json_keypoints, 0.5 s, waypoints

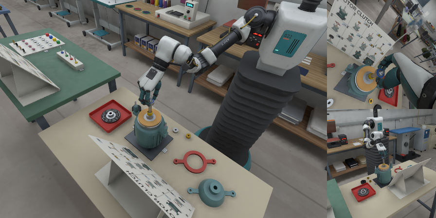R 562 -434 285, 0 0 -100, 98 -20 0, 27, tips 14 27 124, 24 68 125, 6 70 125, -10 43 56, -22 41 51. Base. Camera 1012 -171 770, -64 -28 -71, -48 87 8
{"arm": {"points": [562.5, -433.6, 404.8, 539.4, -429.3, 284.8, 585.4, -438.8, 284.8], "thumb": [14.2, 26.7, 123.9], "index": [24.3, 67.9, 125.0], "middle": [6.4, 69.5, 125.0], "ring": [-10.4, 43.3, 55.7], "little": [-22.0, 41.4, 50.8]}, "base": [0.0, 0.0, 0.000]}

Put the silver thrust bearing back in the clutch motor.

{"arm": {"points": [562.4, -433.7, 350.3, 546.8, -431.0, 230.2, 578.2, -437.5, 230.3], "thumb": [15.2, 35.0, 122.0], "index": [23.6, 63.9, 124.1], "middle": [6.3, 65.3, 123.4], "ring": [-10.7, 43.6, 55.4], "little": [-21.2, 40.6, 51.6]}, "base": [0.0, -0.1, 0.000]}
